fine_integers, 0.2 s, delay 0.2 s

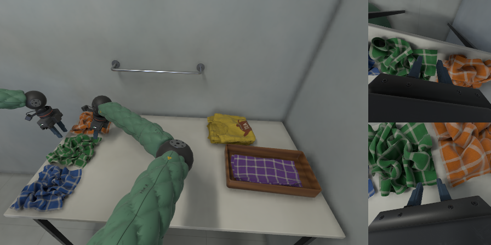R 684 426 56, -17 34 -93, 90 43 0, 35. L 596 590 61, 9 -19 -98, 90 43 0, 36. Base. Camera 264 -315 745, 68 36 -64, 48 -88 2
68411,42601,5600,-14953,-23640,-2877,3538,59600,58958,6140,15811,24996,-1657,3573,0,0,0

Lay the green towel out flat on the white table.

68368,42337,5607,-14952,-23642,-2895,3538,59562,58688,6246,15807,24996,-1654,3573,2,1,1
